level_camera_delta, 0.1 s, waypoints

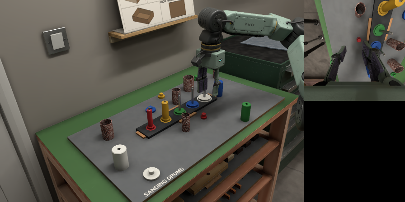R 174 430 846, -1 100 1, -65 -1 76, 46. Base. Camera 579, -4 48 88, 100 7 0

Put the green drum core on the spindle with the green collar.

R576509496499500499500 B500500500
